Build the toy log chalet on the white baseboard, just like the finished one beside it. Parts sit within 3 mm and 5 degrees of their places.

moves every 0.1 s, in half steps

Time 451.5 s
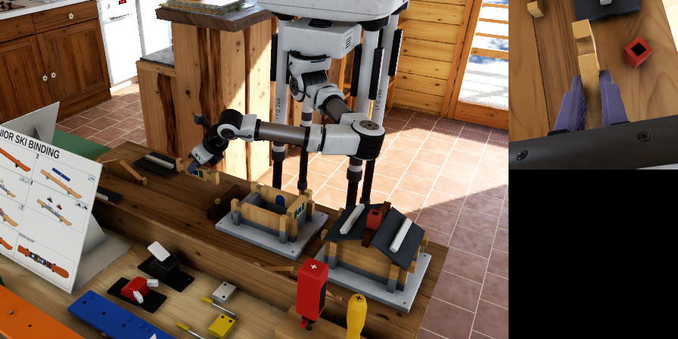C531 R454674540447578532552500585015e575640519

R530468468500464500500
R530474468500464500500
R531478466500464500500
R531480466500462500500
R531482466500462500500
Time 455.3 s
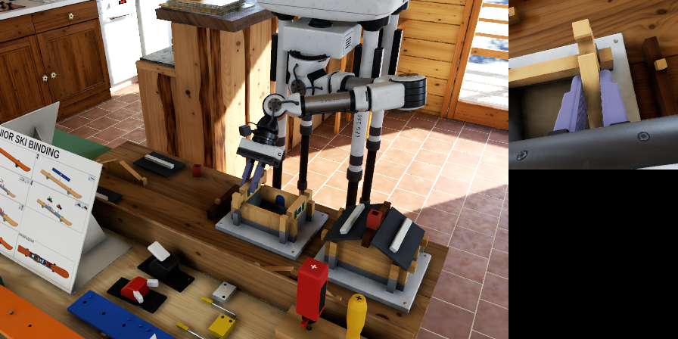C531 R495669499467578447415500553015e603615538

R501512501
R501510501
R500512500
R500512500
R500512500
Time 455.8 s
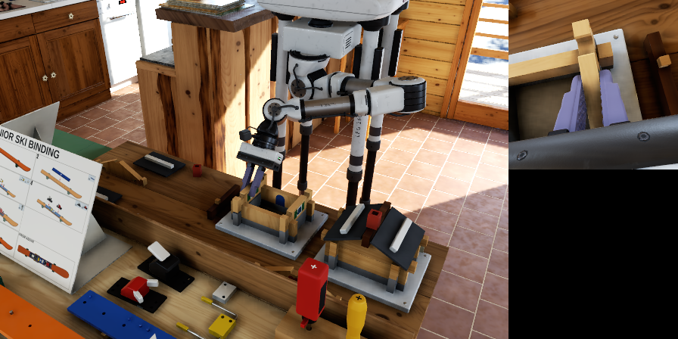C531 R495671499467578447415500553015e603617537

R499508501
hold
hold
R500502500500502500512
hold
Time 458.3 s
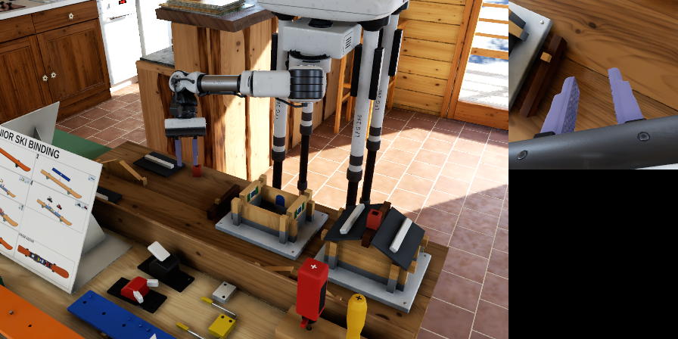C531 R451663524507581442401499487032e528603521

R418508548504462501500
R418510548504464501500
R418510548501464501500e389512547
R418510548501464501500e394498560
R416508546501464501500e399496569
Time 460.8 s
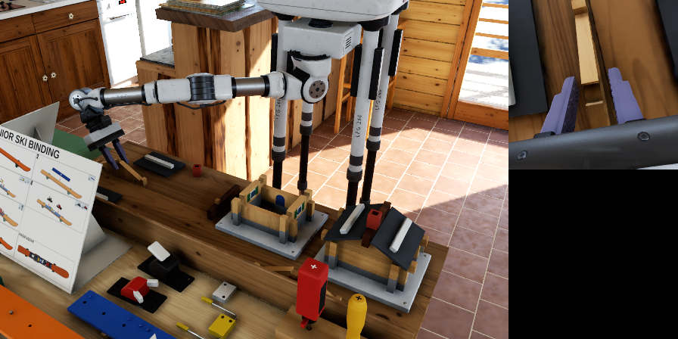C531 R396684557544585471445500417032e460626573

R500518500
R500508500
hold
hold
R500500500500502500468
hold
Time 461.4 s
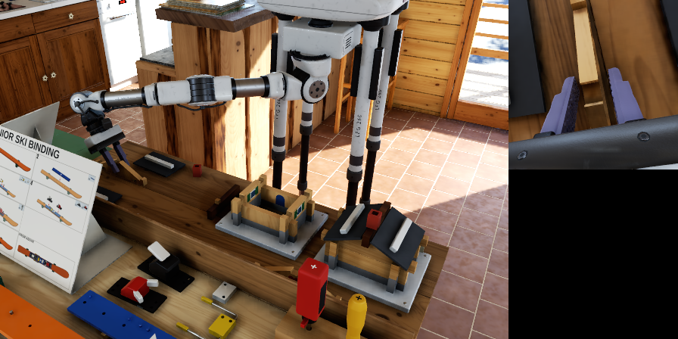C531 R396685557544585471444500417032e460627573

hold
hold
hold
hold
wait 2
R501484499
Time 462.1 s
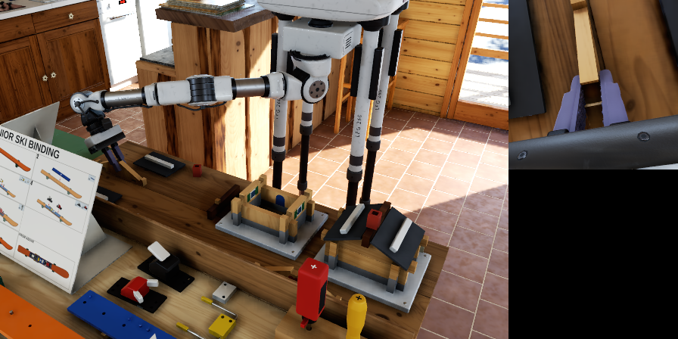C531 R396686557544585471444500417016e460627573

R507468496
R526454483
R548448469501498501500e544434425
R572452451e564420409
R588462444e576424409
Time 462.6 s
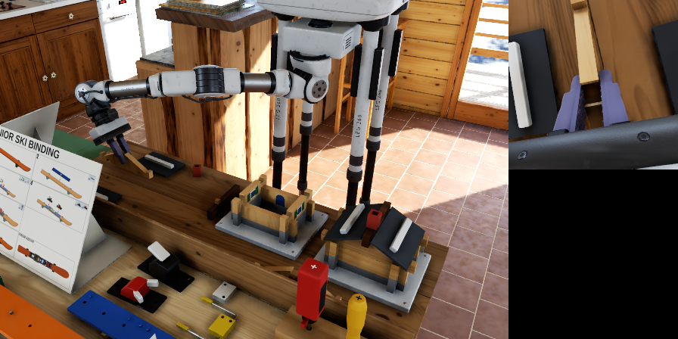C531 R403676552543585471444500417016e469614559

R595468440
R595468440501498499500
R594466438
R592466440
R594466441e589462448
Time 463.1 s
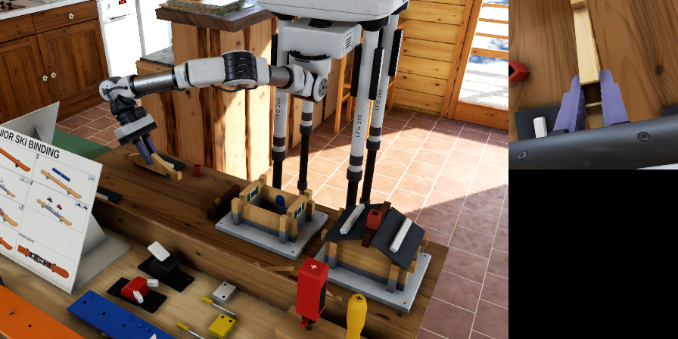C531 R427667536543585471445500417016e491599540

R594466441e592468454
R594468438500498500500
R592468440
R592466440
R592468440500498497500e591480478
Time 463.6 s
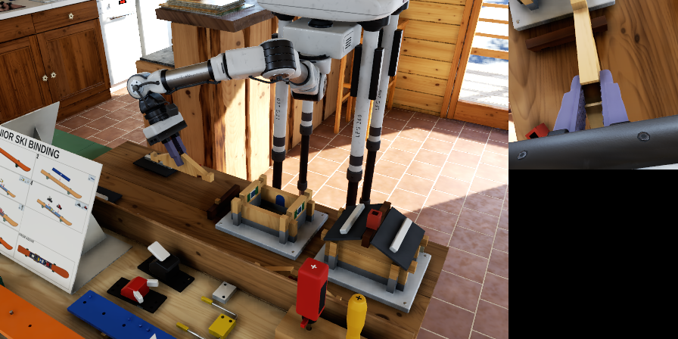C531 R454658518543585471445499416016e516589531

R592474440e594500472
R594482438e596510472
R595490437e596504484
R597496438e592500494
R595500440500498500500e593518489
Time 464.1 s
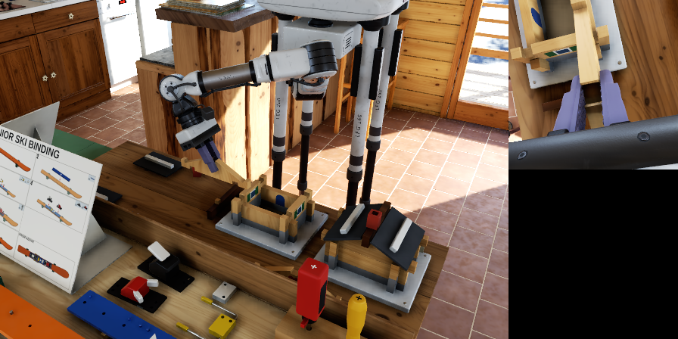C531 R478653502544585471446500416016e541589525

R594500438e591522492
R595500437e585508503
R592500440e576500512
R580510450
R564522459
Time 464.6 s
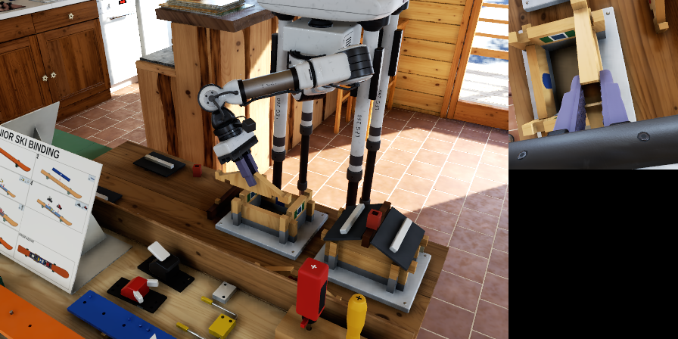C531 R502654486544585472447500415016e563592525

R537526475
R517526489
hold
R500506500
hold
hold
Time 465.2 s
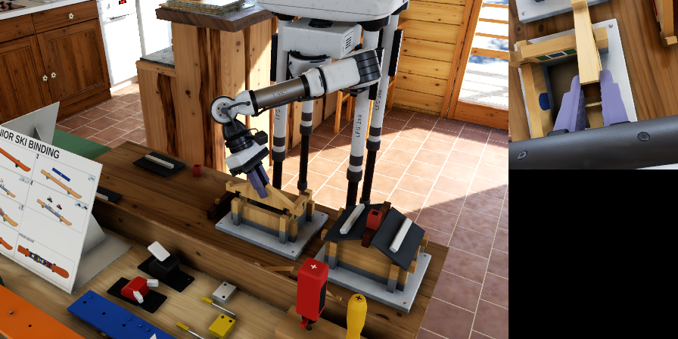C531 R507659482544585472447500415016e566594525

R500502500
R501506501
R501508501
R500508500
R500510500
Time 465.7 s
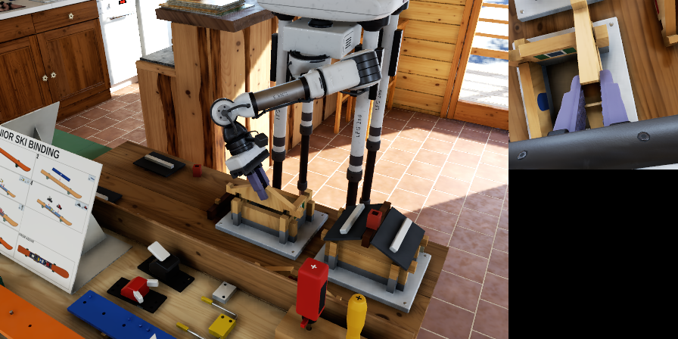C531 R507661482544585472447500415016e566595525

R500510500
R500512500
R500512500
R499512501
R499510501
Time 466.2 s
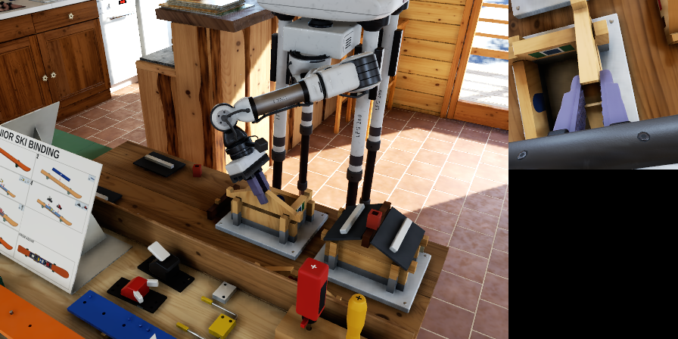C531 R507664483544585472447500415016e566597524

R500510500
R500512500500498500500
R500512500
R500508500
R500504500
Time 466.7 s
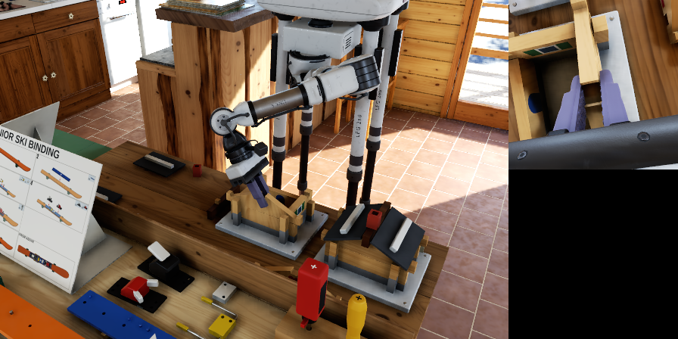C531 R507667482545585472448499415016e566598524

hold
hold
R500502500500500500511
hold
hold
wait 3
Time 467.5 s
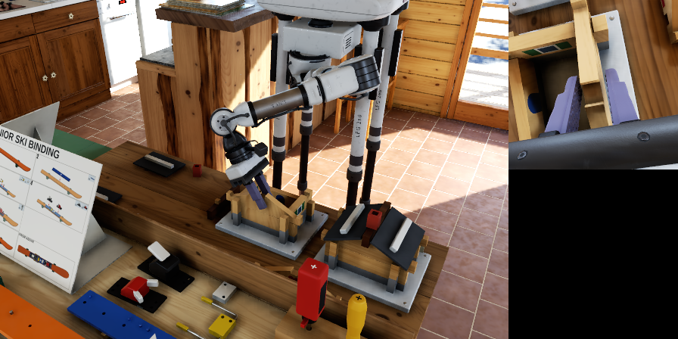C531 R507667482545585472448499415027e566598524

R500488500
R500472500
R501446499
R501430496
R507434482497500500500
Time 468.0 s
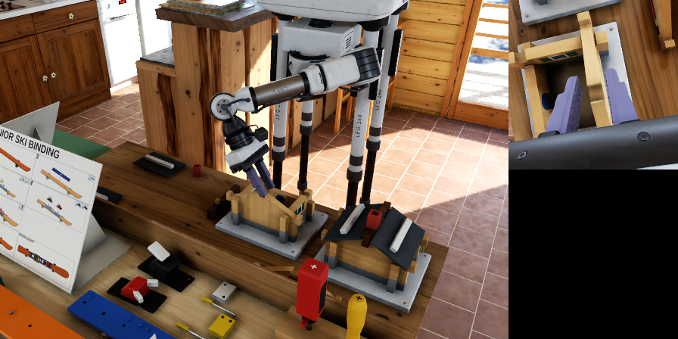C531 R508655482545585472447499415027e566593526

R514454466496500499503
R523484441493500499500
R529510421490500499500
R533530411487500498500
R535536410487500498500
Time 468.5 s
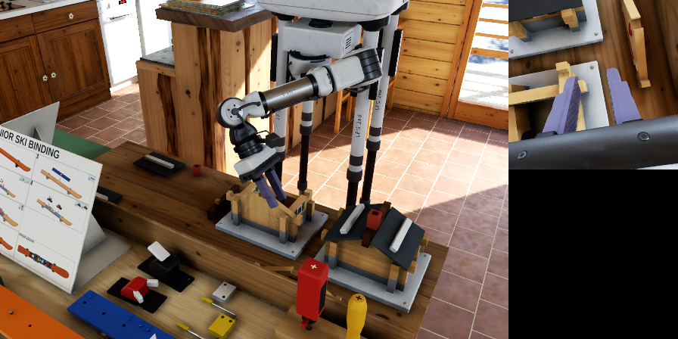C531 R515655464546582465448493415030e567594526

R535538410487500498500
R533540408487498498500
R532542410487498498500
R532542413487500498500
R527544428487500498500
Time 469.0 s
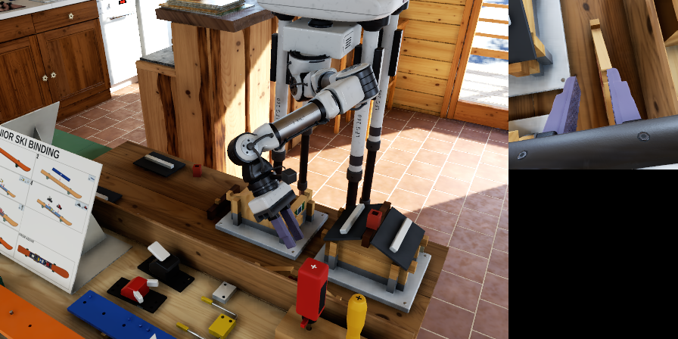C531 R523665440547577458449485415030e565603521

R520544446490500499500
R510536468
R504526484
R501514496
hold
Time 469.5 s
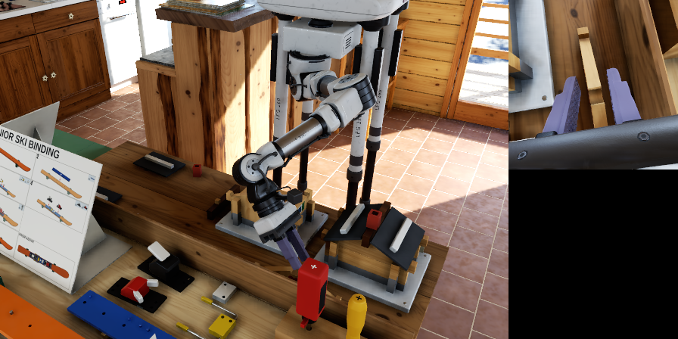C531 R525672434548576455449483416030e563609519

hold
hold
R500506500
R500516500499500501500
R500532500497500500500
R501544499
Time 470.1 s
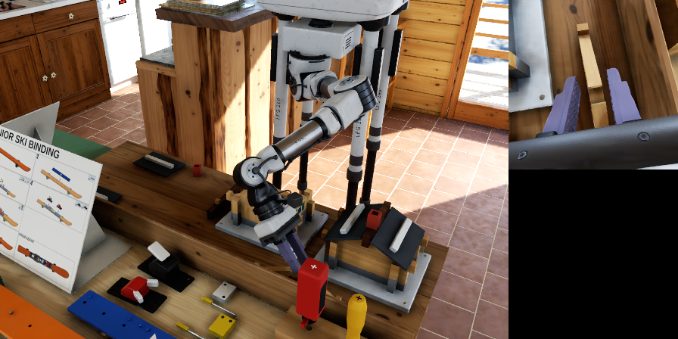C531 R525676434548575455449482416030e563611518

R499546499
R500542500
R500530500
R500520500
hold
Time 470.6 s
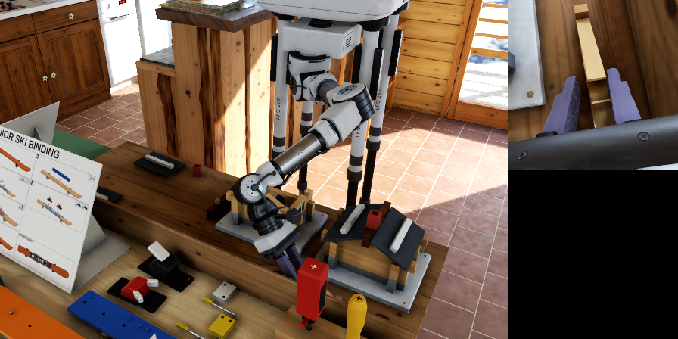C531 R525685434548575454449481416030e563616517

hold
R500500500500500500470
hold
hold
hold
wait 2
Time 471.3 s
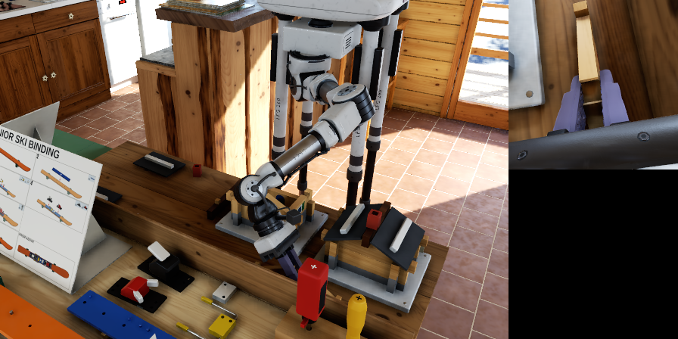C531 R525685434548575455449482416016e563616517

hold
hold
R500484500
R499466501
R500436508
R500414520
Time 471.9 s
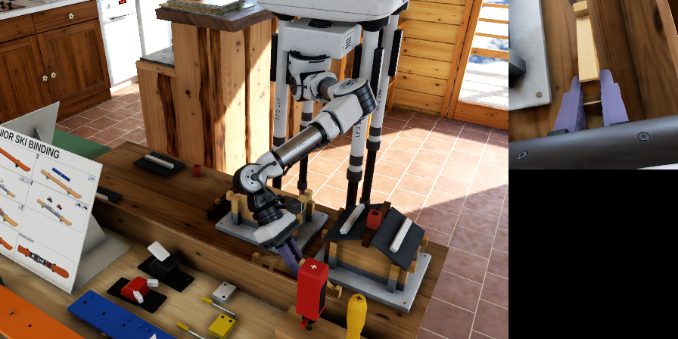C531 R525676435548575454449481416016e564612518

R498402538503498500500
R495404555504498499500e524452521
R495406564506500497500e530464521
R495410569504500496500e527460524
R494424579506500497500
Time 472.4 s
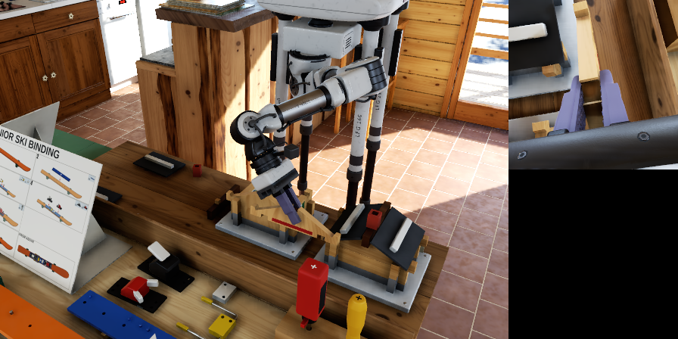C531 R524651451549576456449485416016e570599524

R494438590507500496500
R494464602509500494500
R492486612509500494500
R492502614507500496500
R492512614509498497500
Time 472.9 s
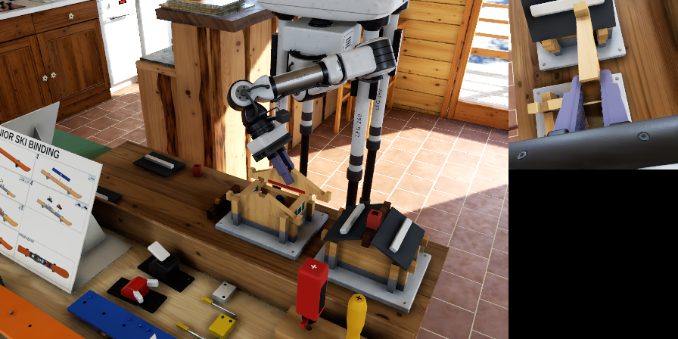C531 R522645479551576460447492416016e576590531

R492526612510498496500
R494538607510500496500
R495548592507500496500
R495552572506500497500
R495546544
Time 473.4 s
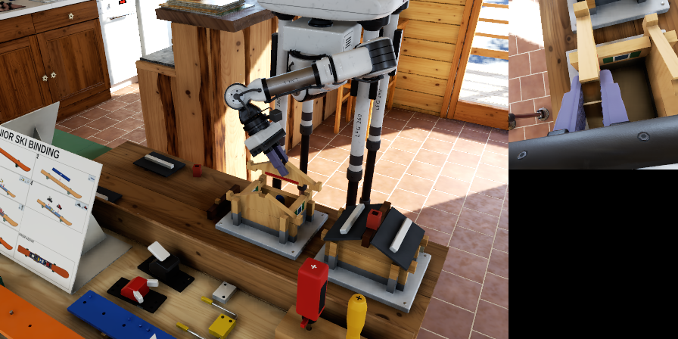C531 R521656502554576465447499415016e577590532

R497536520
hold
R499506501
R500500500
hold
R500500500
hold
R500502500
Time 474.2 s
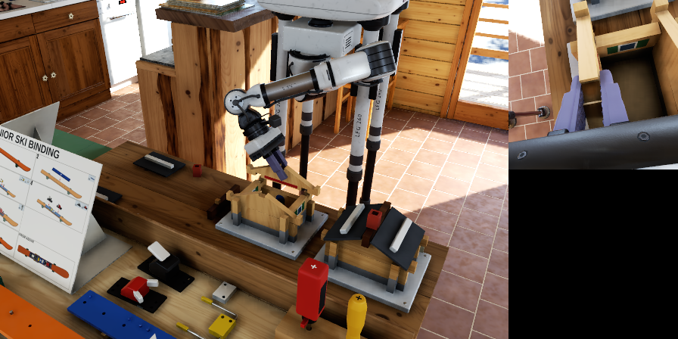C531 R521660503554577465447499415016e576591530

R500506500
R500508500
R500508500
R500510500
R500512500
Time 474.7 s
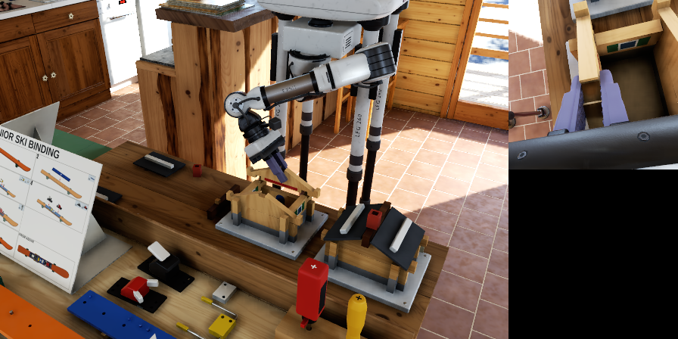C531 R521662503554577465447499415016e576592530

R500512500
R500512500
R500510500
R500510500
R500512500
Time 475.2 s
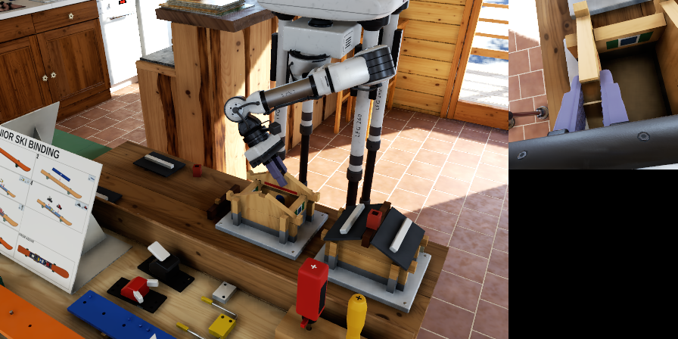C531 R521665503554577465447499415016e575594529

R500512500
R500512500
R500508500
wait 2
R500502500501500501511
hold
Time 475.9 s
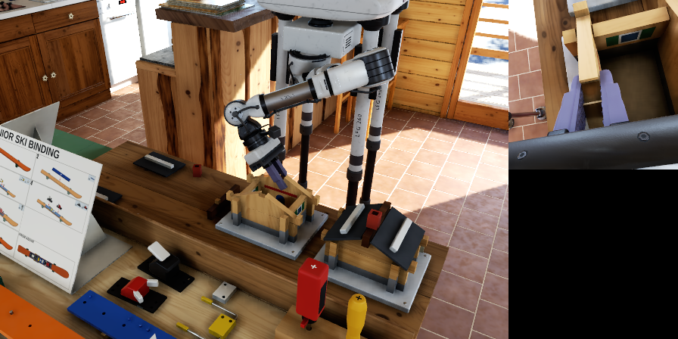C531 R521667503554576465447499415016e575595528

hold
hold
hold
hold
hold
hold
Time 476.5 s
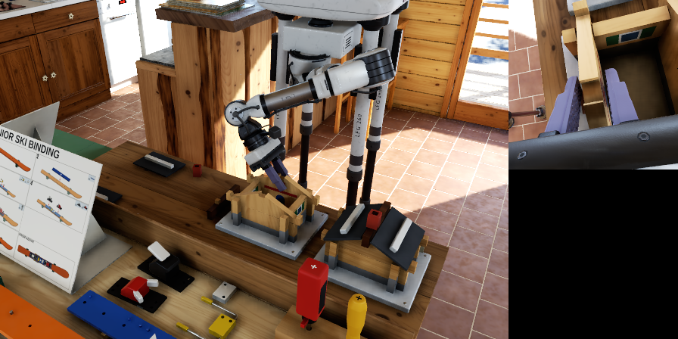C531 R521667503554577465447499415027e575595528

R500486500
R500468500
R499440501
R494424500
R476434501
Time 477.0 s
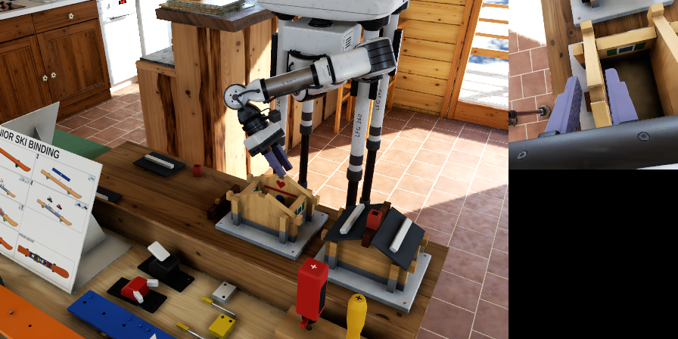C531 R520654503554577465447499415027e576589531

R453458504501498499500
R425486507
R404510508500496500500e408518461
R395524508
R394530509
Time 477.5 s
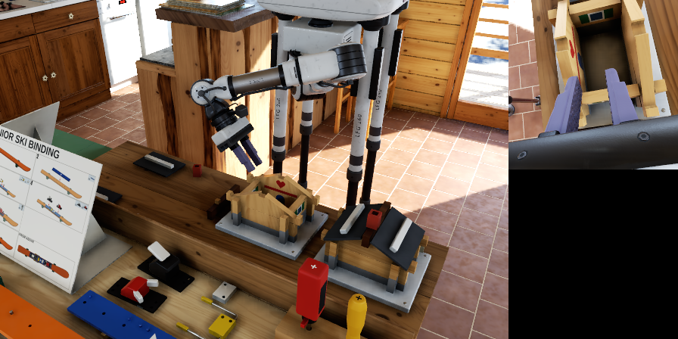C531 R498654505555577467449500414027e557591525

R397536509501498501500
R402546509
R422556507499498501500
R443560505499498501500
R465550504
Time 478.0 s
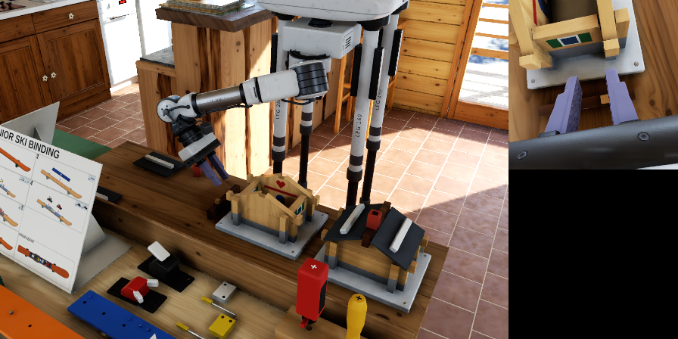C531 R477667508555577469451500413027e533600521

R479532501
R492514500
hold
hold
R500500500
R500502500
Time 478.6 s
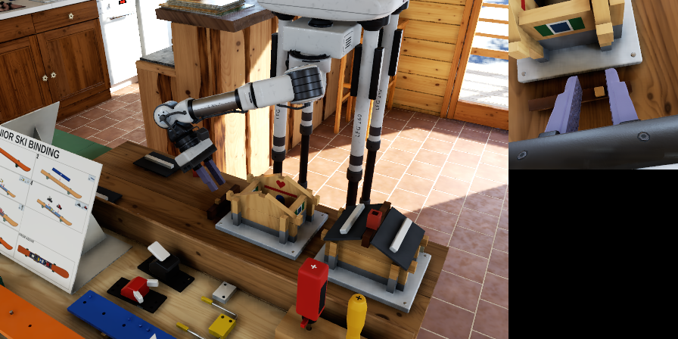C531 R475670508555578469451500413027e530603520

R500506500
R500510500
R500510500e497496503
R500510500e496492504
R500510500e496492504
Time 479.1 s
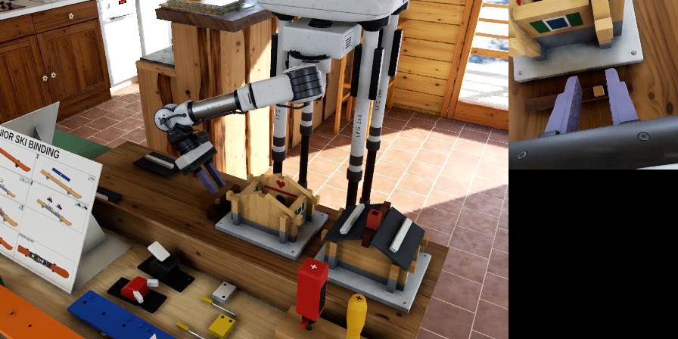C531 R475673508555578469451500413027e530602520

R500512500e496496501
R500512500e499496501
R500512500e497500500
R500512500
R500512500
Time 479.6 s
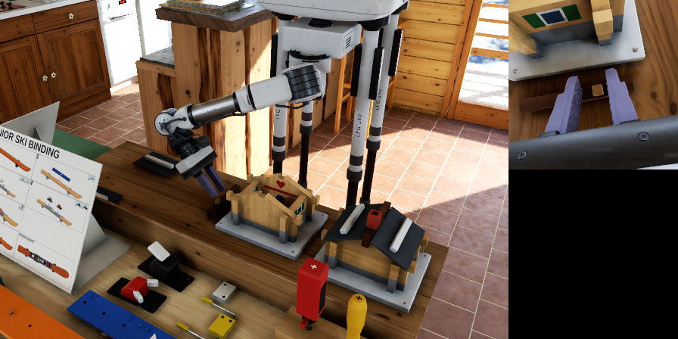C531 R475676508555578469451500413027e529602521

R500512500501502501500
R500512500
R500512500
R500512500
R500512500
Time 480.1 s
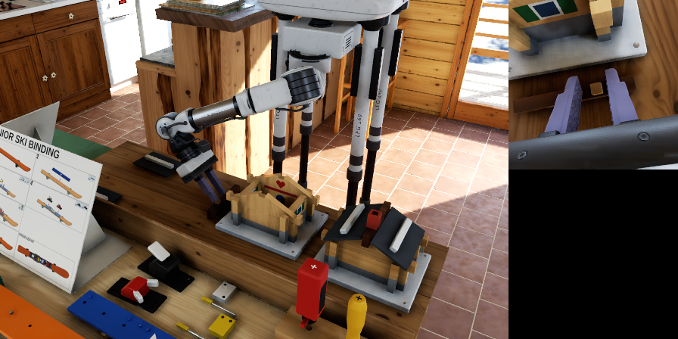C531 R475679508554578469450500413027e529604520

R500512500
R500512500
R499512499
R500512500
R500508500
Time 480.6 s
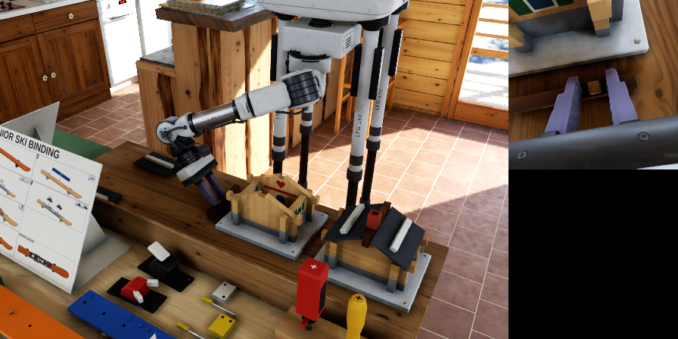C531 R475682508554578469450500413027e528606519

hold
R500500500500500500473
hold
hold
hold
hold
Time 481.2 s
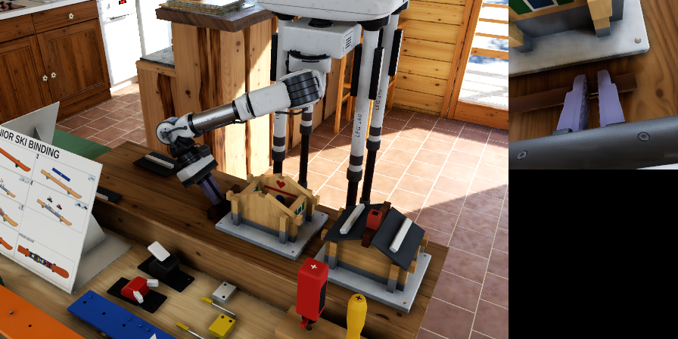C531 R475682508554578469450500413011e528606519

hold
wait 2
R500486500
R501468499
R507440496
R511418492
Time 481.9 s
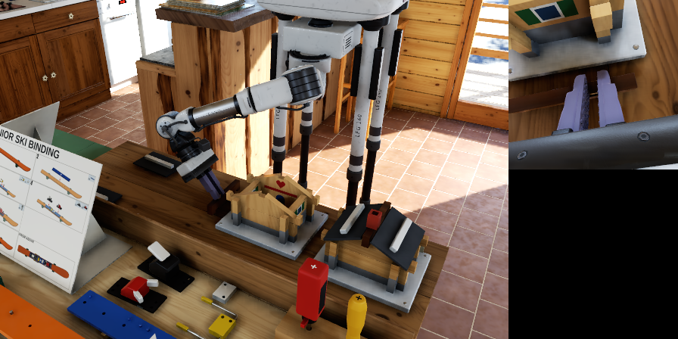C531 R476676507554578469450500413011e530602520

R518402487
R526398483
R536402479
R547414473499502499500
R564434462499504499500
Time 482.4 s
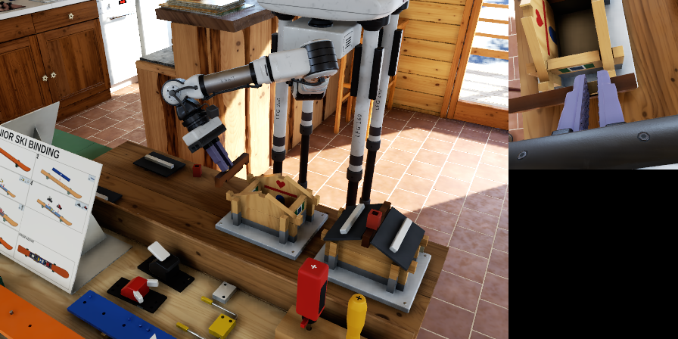C531 R482653503554578468450500414011e541588526

R580454452e578478516
R587470445500502500500e583492513
R585480447500504500500e581500510
R571496458e569524496
R554514469e554536489
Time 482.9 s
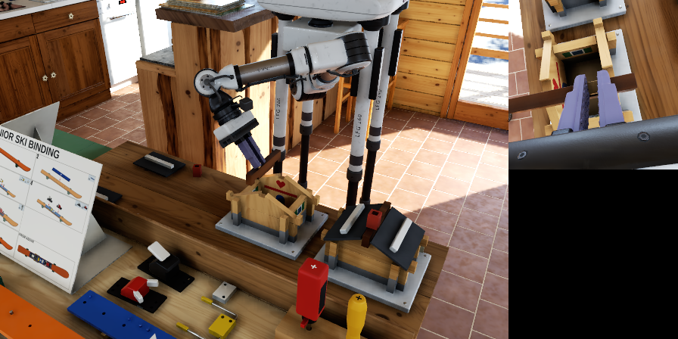C531 R505643490552578466447499415011e561586528

R531526480e531528492
R513524490
R503514497
R500506500500502500500
hold
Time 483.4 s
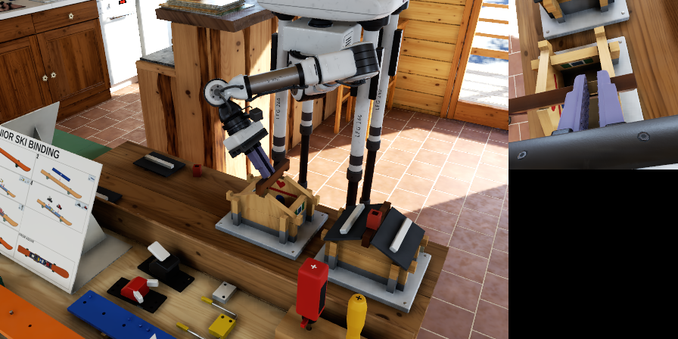C531 R509648487553578466446499416011e565591527

hold
R500500500
R500504500
R500508500
R500508500
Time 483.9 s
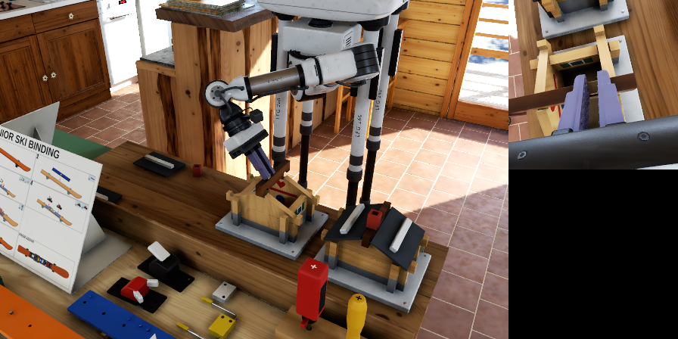C531 R509649487552578466446499416011e565591527

R500508500
R500508500
R500510500
R500512500
R500512500
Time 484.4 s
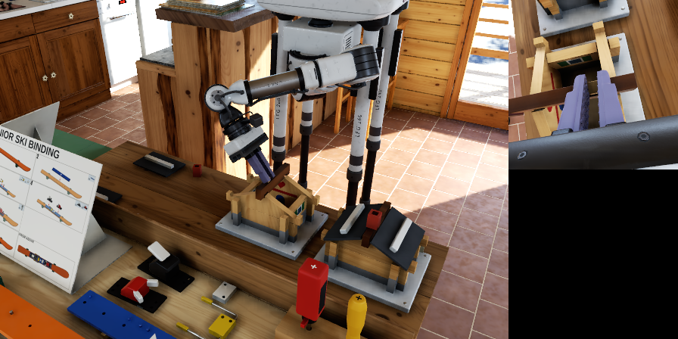C531 R509652487552578466446499416011e565592526

R500512500
R500510500
R500510500
hold
R499504501
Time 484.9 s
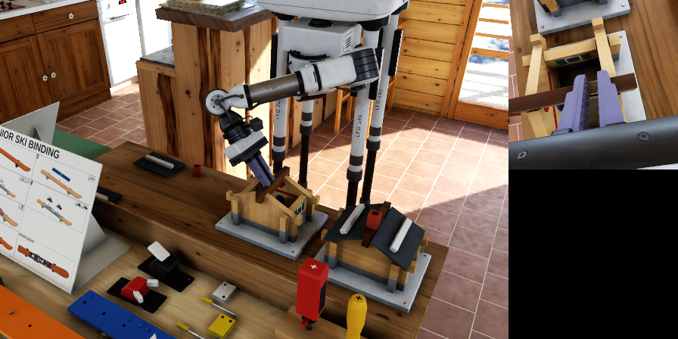C531 R509654487552578466446499416011e565593526

hold
hold
R500500500
R500500500500500500512
hold
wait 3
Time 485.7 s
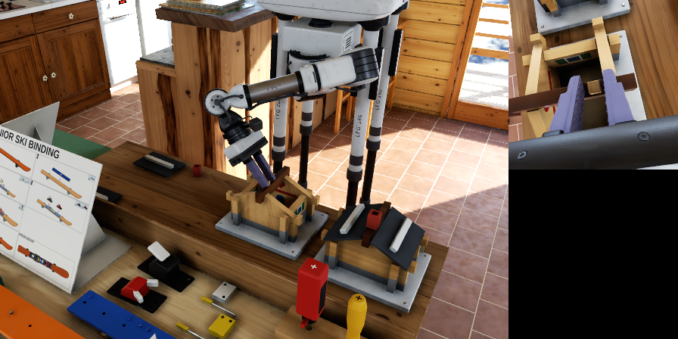C531 R509654487553578466446499416022e565593525

hold
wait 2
R500486500
R499470501500502500500
R493456507500508500500
R484454513500516500500
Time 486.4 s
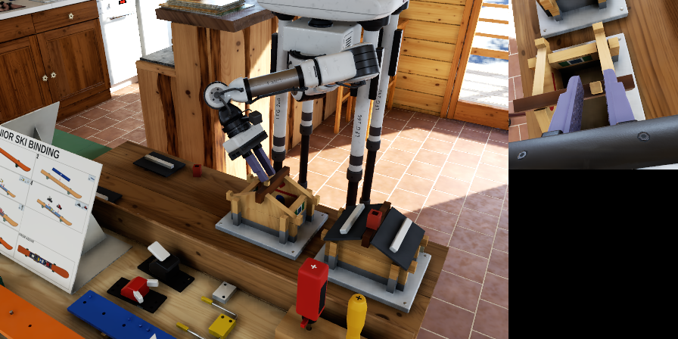C531 R508649488552578464444499417023e565591527

R474472520500526500500
R466494525500534500509
R460506528500538500500
R459510529500538500500
R459514532500538500500e501518490
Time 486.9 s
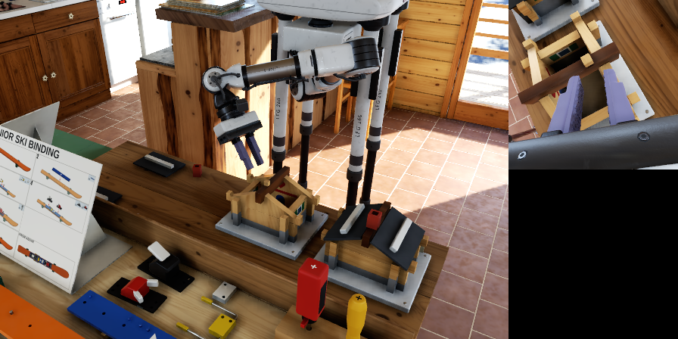C531 R499646494539578450422499437030e566588529

R459516532500538500500e504540479
R460516531500538500500e506538480
R460514531500538500500
R459512532500540500500
R457512534500540500500
